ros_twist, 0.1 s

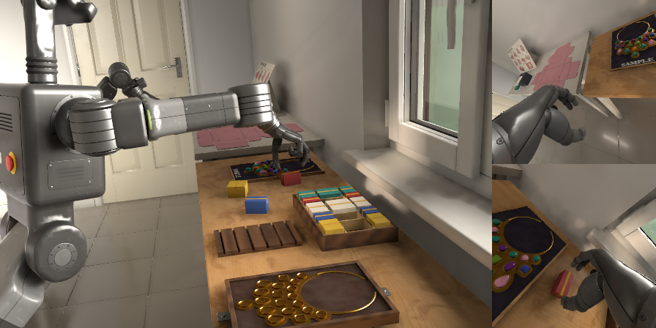R 677 -164 67, 0 0 -100, 90 -44 0, 63, tips 15 8 124, 24 86 126, 6 86 126, -10 40 66, -21 39 59. L 516 302 172, 0 0 -100, -100 0 0, 47, tips 15 -16 125, 24 -78 126, 6 -78 126, -10 -40 66, -22 -39 59. Base. Camera -340 -1070 466, 65 71 -28, 72 -69 -8

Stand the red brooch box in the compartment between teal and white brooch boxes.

right_twist: {linear: {x: 0.002, y: -0.011, z: -0.050}, angular: {x: 0.00, y: 0.00, z: 0.00}}
right_gripper: {position: 0.063}
right_thumb: {thumb_x: 0.000, thumb_y: 0.000, thumb_z: 0.000}
right_index: {index_x: 0.000, index_y: 0.000, index_z: 0.000}
right_middle: {middle_x: 0.000, middle_y: 0.000, middle_z: 0.000}
right_ring: {ring_x: 0.000, ring_y: 0.000, ring_z: 0.000}
right_little: {little_x: 0.000, little_y: 0.000, little_z: 0.000}
left_twist: {linear: {x: 0.000, y: 0.000, z: 0.000}, angular: {x: 0.00, y: 0.00, z: 0.00}}
left_gripper: {position: 0.047}
left_thumb: {thumb_x: 0.000, thumb_y: 0.000, thumb_z: 0.000}
left_index: {index_x: 0.000, index_y: 0.000, index_z: 0.000}
left_middle: {middle_x: 0.000, middle_y: 0.000, middle_z: 0.000}
left_ring: {ring_x: 0.000, ring_y: 0.000, ring_z: 0.000}
left_little: {little_x: 0.000, little_y: 0.000, little_z: 0.000}
cmd_vel: {linear: {x: 0.000, y: 0.000}, angular: {z: 0.00}}
